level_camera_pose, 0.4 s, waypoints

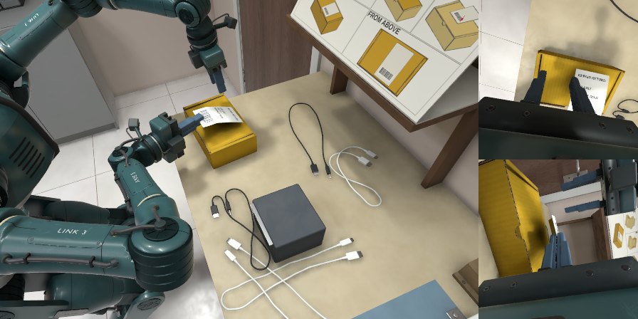R -143 512 586, 70 7 71, 5 -100 5, 0. L -95 485 698, 13 99 6, 44 0 -90, 40. Base. Camera 624, -6 75 66, 100 8 0
R464628396570507571505400505000 L476621424513599506544500410040 B500500500

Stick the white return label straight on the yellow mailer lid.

R465632397570507572505400505000 L480623418
